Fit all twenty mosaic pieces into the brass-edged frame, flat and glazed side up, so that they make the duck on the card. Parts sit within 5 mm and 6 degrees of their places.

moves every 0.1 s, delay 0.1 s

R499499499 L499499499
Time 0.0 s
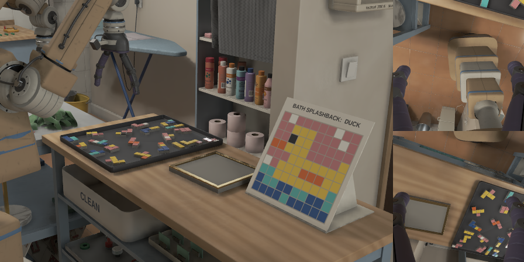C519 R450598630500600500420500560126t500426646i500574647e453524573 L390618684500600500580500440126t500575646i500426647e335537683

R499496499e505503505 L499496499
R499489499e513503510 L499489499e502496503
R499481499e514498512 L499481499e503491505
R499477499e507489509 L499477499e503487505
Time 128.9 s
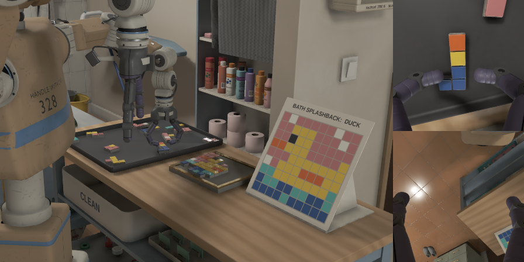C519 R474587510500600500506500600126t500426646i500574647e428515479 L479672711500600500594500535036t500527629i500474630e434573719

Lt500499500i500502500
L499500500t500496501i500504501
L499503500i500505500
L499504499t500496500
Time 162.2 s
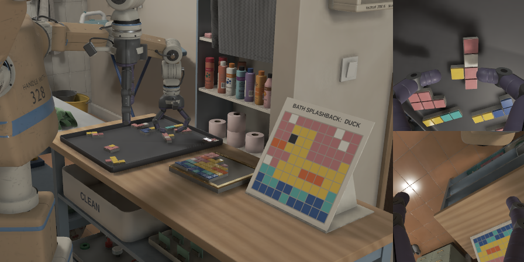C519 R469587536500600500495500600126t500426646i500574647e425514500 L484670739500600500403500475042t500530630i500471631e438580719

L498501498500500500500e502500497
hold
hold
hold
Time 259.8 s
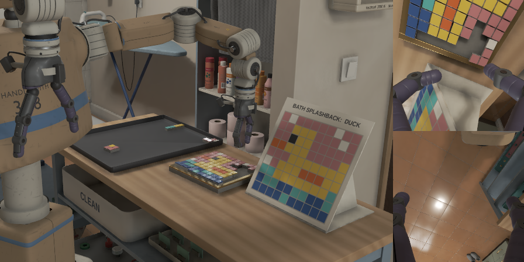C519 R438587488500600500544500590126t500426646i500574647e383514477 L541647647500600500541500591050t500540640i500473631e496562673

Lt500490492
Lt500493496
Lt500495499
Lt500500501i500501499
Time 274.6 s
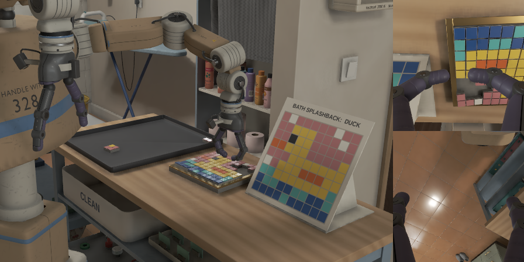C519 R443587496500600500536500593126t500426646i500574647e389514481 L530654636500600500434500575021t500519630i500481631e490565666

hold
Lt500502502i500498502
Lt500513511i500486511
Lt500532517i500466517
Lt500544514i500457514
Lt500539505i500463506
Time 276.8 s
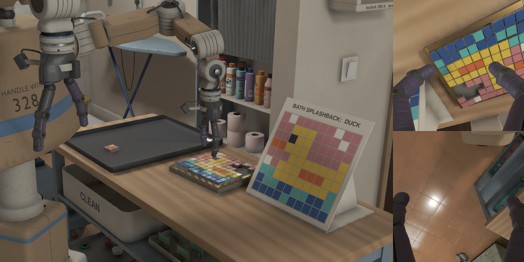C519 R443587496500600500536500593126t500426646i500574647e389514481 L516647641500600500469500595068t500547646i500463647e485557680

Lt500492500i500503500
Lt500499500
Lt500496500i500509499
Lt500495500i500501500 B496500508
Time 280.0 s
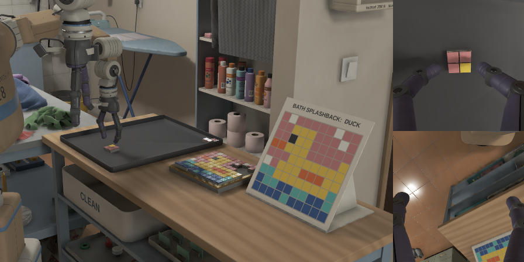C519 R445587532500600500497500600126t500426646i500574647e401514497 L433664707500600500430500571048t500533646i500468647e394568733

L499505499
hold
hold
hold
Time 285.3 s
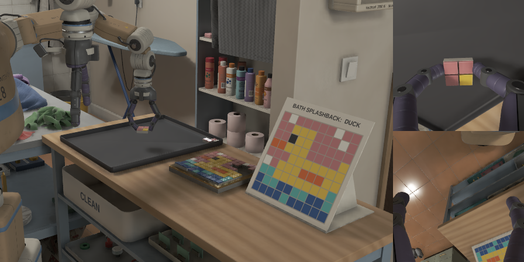C519 R445587532500600500497500600126t500426646i500574647e401514497 L461657720499600500599501489034t500526646i500475646e411564721

L499498499
hold
hold
B504499493
B512497482
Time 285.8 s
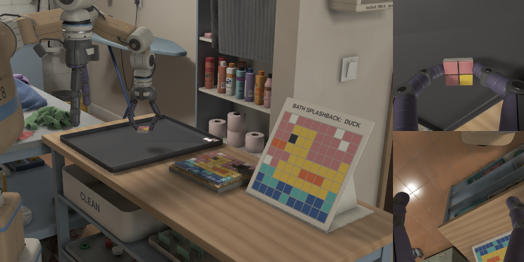C519 R445587532500600500497500600126t500426646i500574647e401514497 L461657720500600500599500489034t500526646i500475646e411564721

B520496470
B528494459
B533492450
B537490443
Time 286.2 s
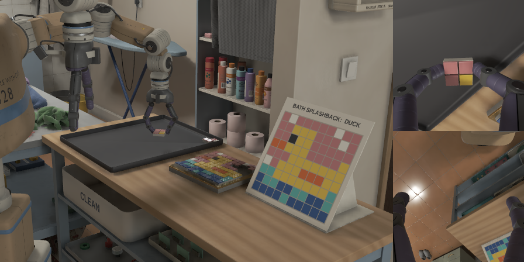C519 R447587523500600500506500600126t500426646i500574647e401514492 L480657709500600500598500480034t500526646i500475646e431564714

B539490440
B538490443
B536491446
B532492452
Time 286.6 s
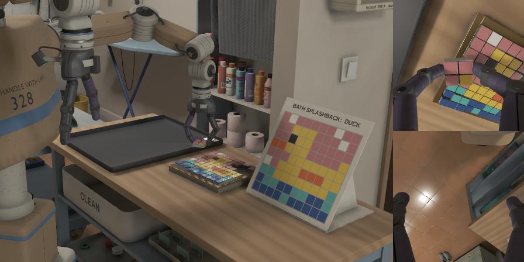C519 R450587504500600500523500597126t500426646i500574647e398514481 L514657681500600500593500463034t500526646i500475646e466564695

B526494461
B519496472
B509498487
hold
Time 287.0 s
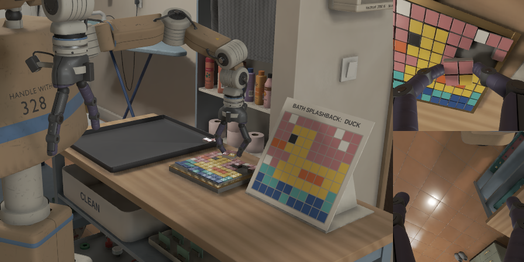C519 R450587491500600500535500594126t500426646i500574647e395514475 L535657659500600500588500452034t500526646i500475646e489564680

hold
hold
hold
hold
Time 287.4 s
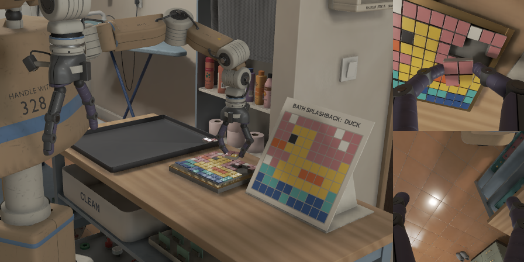C519 R449587491500600500535500594126t500426646i500574647e395514475 L535657658500600500588500452034t500526646i500475646e490564679

hold
hold
L508500491499510500500
L517504483499520501500
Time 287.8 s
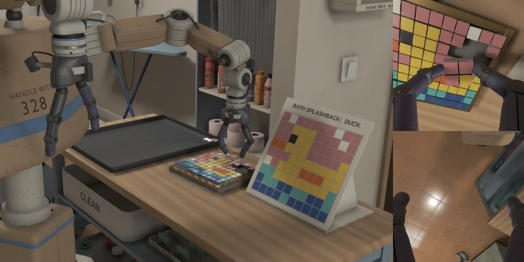C519 R449587491500600500535500594126t500426646i500574647e395514475 L535657658500600500588500452034t500526646i500475646e490564678

L516510483500522501500
L511513487500519501500e510516470
R498499500 L505512494500512500500e506516482
L500509498499506499500e504512492
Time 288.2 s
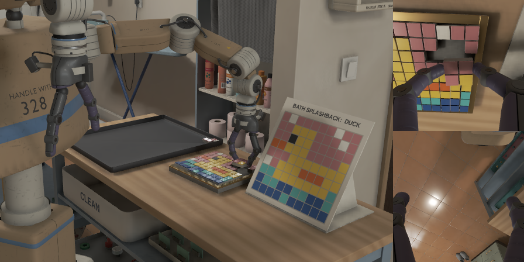C519 R449587490500600500535500594126t500426646i500574647e395514475 L542661652498600499570501428034t500526646i500475646e495568665

Re503501501 L498503500e501506497
hold
hold
hold
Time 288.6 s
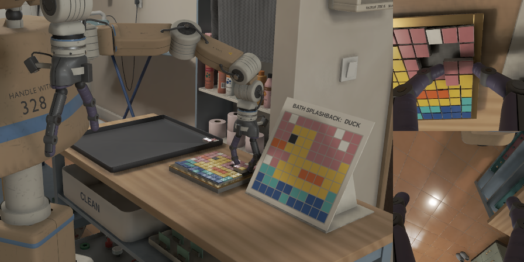C519 R449587491500600500535500594126t500426646i500574647e395514474 L543665651498600499566500424034t500526646i500475646e495571664

hold
hold
L498499499
L499500499
L499502499
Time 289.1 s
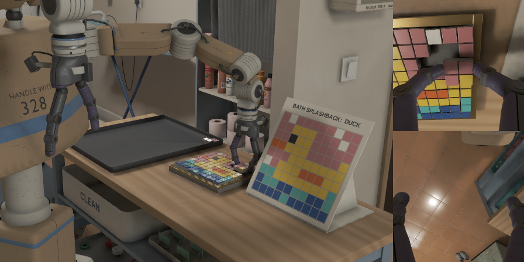C519 R449587491500600500535500594126t500426646i500574647e395514475 L543665651498600498566500425034t500526646i500475646e495571665

L498504500501500500500
L498502500
hold
hold
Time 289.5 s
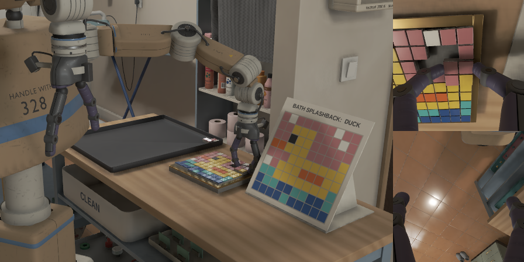C519 R449587491500600500535500594126t500426646i500574647e395514475 L543666651498600499566501425034t500526646i500475646e496572663

hold
hold
hold
L498498499
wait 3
L498499500
L498499500499499500500
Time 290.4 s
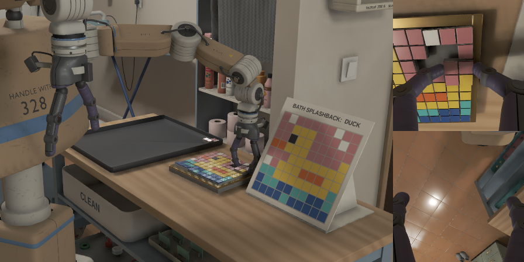C519 R449587491500600500535500594126t500426646i500574647e395514475 L543666651498600499566501425034t500526646i500475646e496572663

L498500500
L498500500500500500500
hold
hold
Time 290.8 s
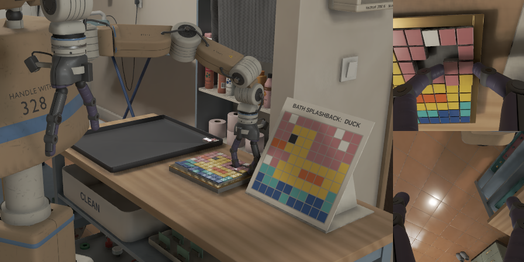C519 R449587491500600500535500594126t500426646i500574647e395514475 L543667651498600499566500425034t500526646i500475646e496573663

Lt500493498i500510497
Lt500498499i500503499
Lt500501500i500499500
Lt500503500i500497500
Lt500503500i500497500
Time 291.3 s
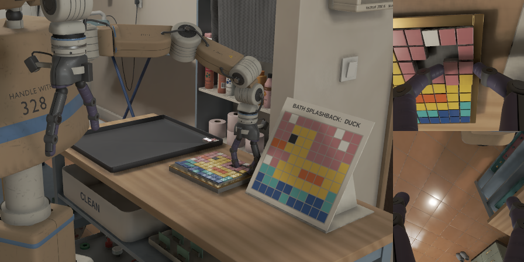C519 R449587491500600500535500594126t500426646i500574647e395514475 L543667651498600499566500425037t500527646i500474646e496573663

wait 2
Li500499500
hold
L498494500
L498488500
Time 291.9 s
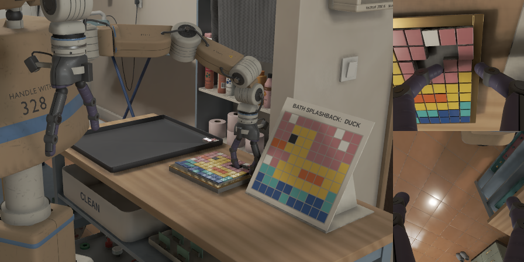C519 R449587491500600500535500594126t500426646i500574647e395514475 L543667651498600499566500425042t500530646i500471646e496573663

L498479500500498500500
L497471501501497499500t500501500
L492466505501496499500i500499500
L486465511501495499500
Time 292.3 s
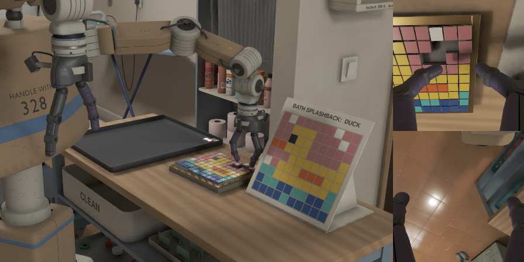C519 R449587491500600500535500594126t500426646i500574647e395514475 L543659651499600499568500427043t500530646i500471646e495568666

L482473517501495500500
L481484519500496500500
L487492511
hold
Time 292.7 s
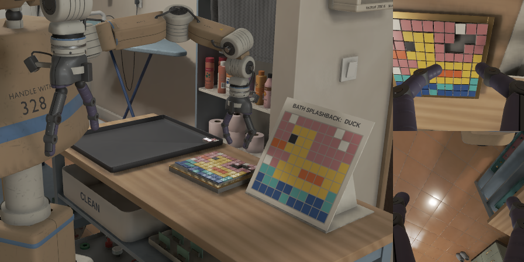C519 R449587491500600500535500594126t500426646i500574647e395514475 L537648658501600500573499432044t500531646i500470647e489561679

hold
L499499499
hold
L498498500 B495506504
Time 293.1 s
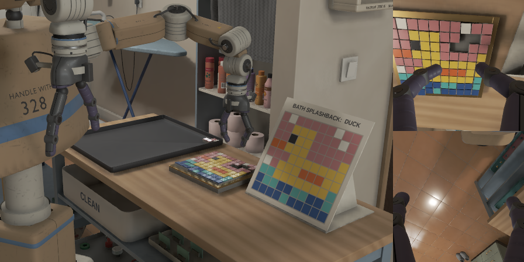C519 R449587491500600500535500594126t500426646i500574647e395514475 L536647659500600500573500432044t500531646i500470646e489561680

B486516510
B477525515
B472530518
B471531519
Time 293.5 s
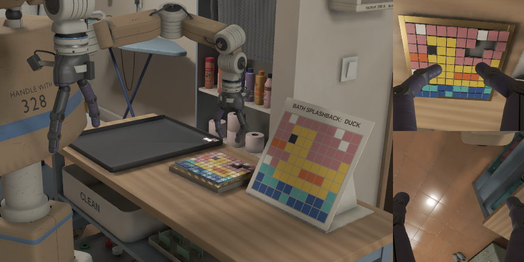C519 R449587499500600500533500595126t500426646i500574647e395514482 L531647670500600500575500434044t500531646i500470647e483561691

B475527517
B482519512
B491510506
hold
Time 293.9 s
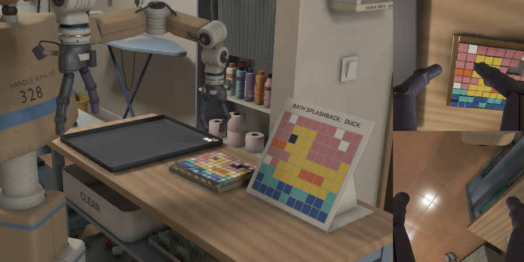C519 R446587518500600499528501596126t500426646i500574647e394514497 L520647692500600499578499437044t500531646i500470647e472561708

hold
hold
hold
hold
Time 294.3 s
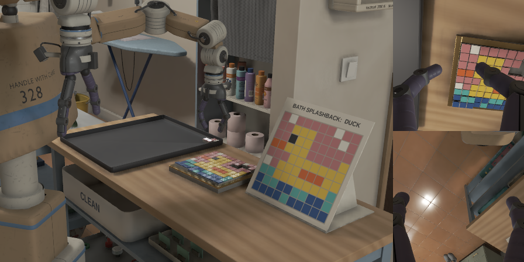C519 R447587518500600500528500596126t500426646i500574647e394514498 L520647692500600500578500438044t500531646i500470647e471561710

hold
hold
hold
hold
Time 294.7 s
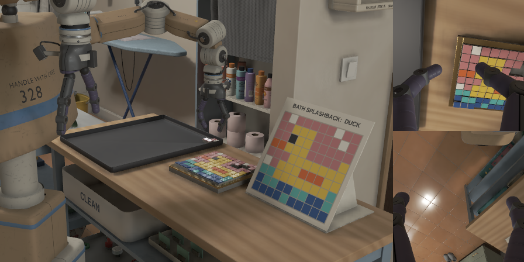C519 R447587518500600500528500596126t500426646i500574647e394514498 L519647693500600500578500438044t500531646i500470647e471561710

L498498512500489500500t500496500i500505500
L497498524500478500500t500495500
L496499532500471500500i500505500
L496499536500467500500t500495500i500505500
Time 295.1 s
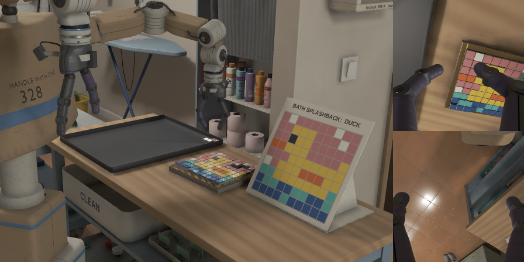C519 R446587518500600500528500596126t500426646i500574647e394514498 L519647698500600500587500451038t500528646i500473646e470561712

L497499536500467500500t500495500i500505500
L497499536500467500500t500499500i500501500
L496503536501466500500t500497499i500506498
L496508534501466500500t500501500i500501500
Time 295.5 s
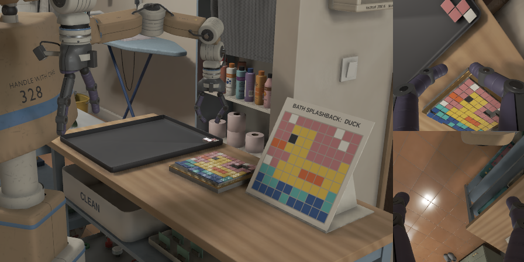C519 R447587518500600500528500596126t500426646i500574647e394514498 L519647714500600499600500500028t500523646i500478646e467564716

L497516530501466500500t500496499i500505499
L498521523501469499500t500494499i500508498
L498523515501477499500t500491498i500511497
L498520508500487500500t500502501i500497501
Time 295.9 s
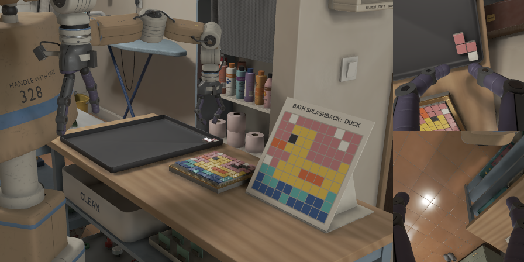C519 R447587518500600500528500596126t500426646i500574647e394514498 L518655727500600499587500549020t500519645i500483645e468570716

L499514502500494500500
L499508500
L498503499
hold
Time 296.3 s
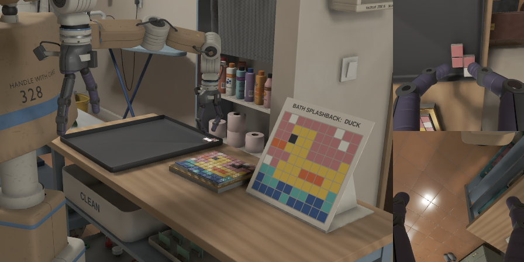C519 R447587518500600500528500596126t500426646i500574647e394514498 L518662730500600499580500560023t500521646i500481646e469575714

hold
hold
L496504501t500501500i500498500
L494510503
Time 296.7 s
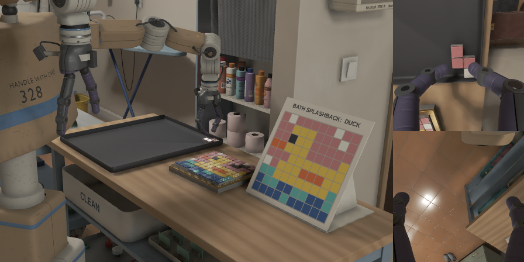C519 R446587518500600500528500596126t500426646i500574647e394514498 L518663730500600499580500560024t500521646i500480646e469575714

L494510503501501499500t500501500
L495508502
L496503500500500500500
hold
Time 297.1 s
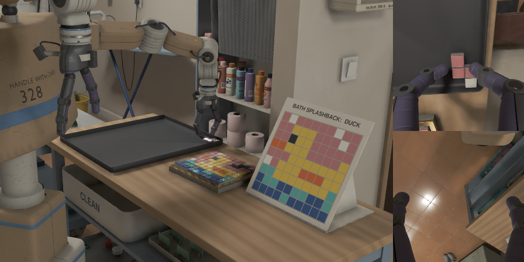C519 R446587518500600500528500596126t500426646i500574647e394514498 L516668731501600500581499559027t500522646i500478646e468577716

L498498499
hold
L498499499
L498502499
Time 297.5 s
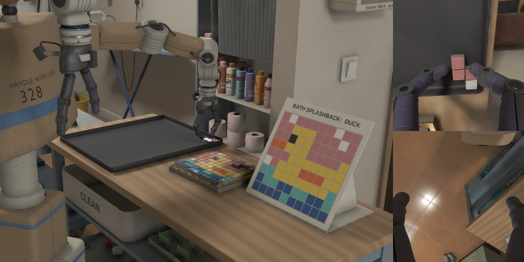C519 R447587518500600500528500596126t500426646i500574647e394514498 L516668732500600500581500559027t500522646i500478646e468577715

L498505499
L498506499
L498504499
L498502499
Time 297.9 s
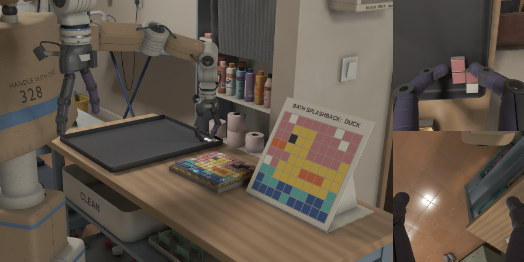C519 R447587518500600500528500596126t500426646i500574647e394514498 L516670732500600500581500559027t500522646i500478646e468579714

hold
hold
Lt500496500i500504500
hold
Lt500495500
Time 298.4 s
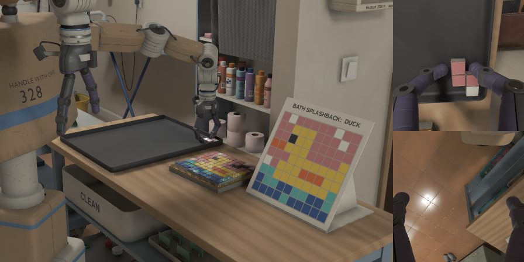C519 R446587518500600500528500596126t500426646i500574647e394514498 L516671732500600500581500559026t500522646i500479646e468580714

Lt500495500i500504500
Lt500495500i500504500
Lt500495500
Lt500499499i500501500
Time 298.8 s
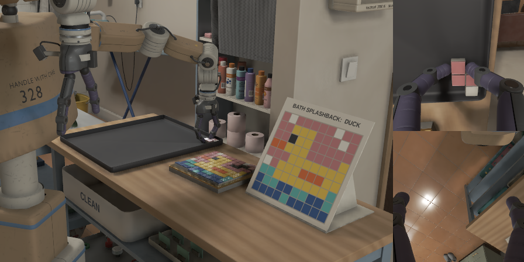C519 R446587518500600500528500596126t500426646i500574647e394514498 L516671732500600500581500559017t500517647i500483646e468580714

Lt500496498i500505498
Lt500492497i500510496
Lt500490496i500513495
Lt500491497i500512496
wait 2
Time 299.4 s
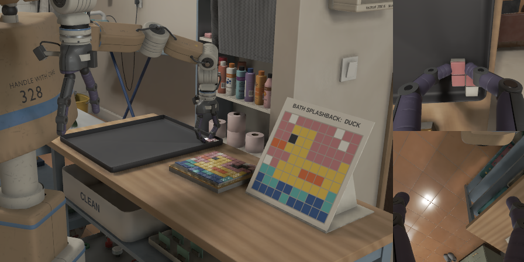C519 R447587518500600500528500596126t500426646i500574647e394514498 L516671732500600500581500559014t500515646i500484646e468580714

L494498495
L490498491
L485498488
L482498486
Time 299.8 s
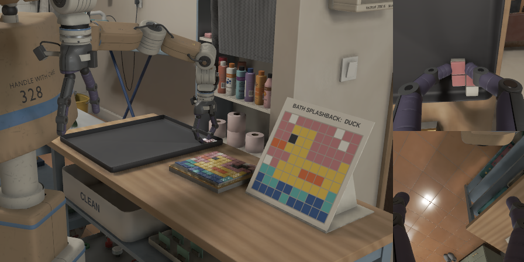C519 R447587518500600500528500596126t500426646i500574647e394514498 L514671729500600500581499559014t500515646i500484646e466579718

L485497487
L490497491
L495498495
hold
